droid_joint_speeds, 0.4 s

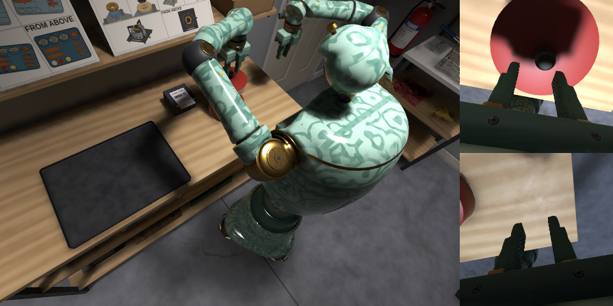R joints 122 50 -110 101 -107 104 -164, 483 -265 253, -1 0 -100, 0 -100 0, 30. L joints 121 9 -109 81 145 -95 94, 499 14 260, 0 0 -100, 0 -100 0, 42. Torso joints 332. Base. Camera -66 534 900, 34 -38 -86, -59 -80 11

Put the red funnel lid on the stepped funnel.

[0.00, 0.00, 0.00, -0.01, 0.00, 0.00, -0.01, 0.73, 0.25, 0.30, 0.01, 0.62, 0.05, 0.05, 0.24, 0.62, 0.000, 0.000, 0.000, 0.000]
